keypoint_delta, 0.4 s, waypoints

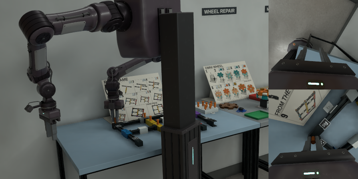R -145 548 1712, 0 100 0, 94 0 -33, 15. L -386 451 1235, 0 100 0, -65 0 76, 44. Base. Camera 602, -1 21 98, 100 6 0

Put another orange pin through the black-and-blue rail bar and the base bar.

R501509500514499495486499505 L500500500 B500500500
